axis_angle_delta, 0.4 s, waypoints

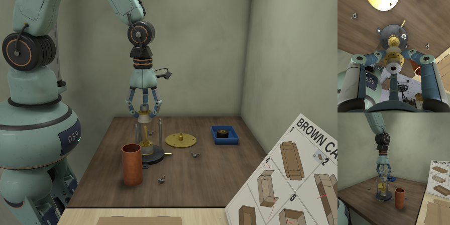R 359 6 966, 0 0 -100, 14 -99 0, 41, tips 0 -28 147, 24 14 146, -25 15 146. Camera 553 -808 1274, -13 93 -35, 99 14 0

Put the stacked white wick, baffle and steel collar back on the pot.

position: 0.1 0.1 -2.9; gripper: 2.6; thumb: 0.0 1.0 -0.4; index: -1.2 -0.8 -0.5; middle: 1.1 -0.7 -0.4
